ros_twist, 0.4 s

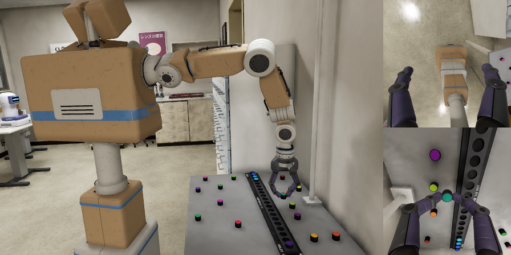R 97 -653 61, 6 1 -100, -26 97 -1, 16, tips 0 -16 145, 0 16 146. L 407 48 330, 0 0 -100, 0 -100 0, 126, tips 0 75 146, 0 -74 147. Base. Camera -816 -608 523, 93 29 -22, 29 -96 -6

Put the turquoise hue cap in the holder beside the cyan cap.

right_twist: {linear: {x: 0.187, y: 0.114, z: 0.001}, angular: {x: 0.03, y: -0.09, z: 0.00}}
right_gripper: {position: 0.001}
right_thumb: {thumb_x: 0.000, thumb_y: 0.000, thumb_z: 0.000}
right_index: {index_x: 0.000, index_y: 0.000, index_z: 0.000}
left_twist: {linear: {x: 0.000, y: 0.000, z: 0.000}, angular: {x: 0.00, y: 0.00, z: 0.00}}
left_gripper: {position: 0.126}
left_thumb: {thumb_x: 0.000, thumb_y: 0.000, thumb_z: 0.000}
left_index: {index_x: 0.000, index_y: 0.000, index_z: 0.000}
cmd_vel: {linear: {x: 0.000, y: 0.000}, angular: {z: 0.000}}
